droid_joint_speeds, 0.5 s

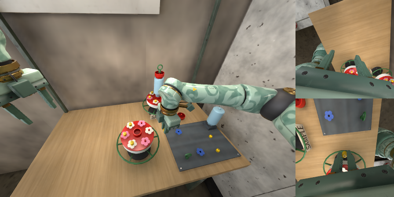R joints 96 28 -91 108 -126 108 -62, 434 -81 148, 0 0 -100, -95 -31 0, 14. L joints 129 72 -95 119 -120 134 -109, 379 340 316, 1 0 -100, 95 -32 1, 60. Torso joints 320. Base. Head 0 38. Camera 159 0 541, 79 0 -61, 0 -100 0

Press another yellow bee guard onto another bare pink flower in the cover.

[0.03, -0.43, 0.12, 0.00, -0.03, 0.19, 0.33, 1.00, 0.00, 0.00, 0.00, 0.00, 0.00, 0.00, 0.01, 0.46, 0.001, 0.000, 0.000, 0.000, 0.00, 0.00]
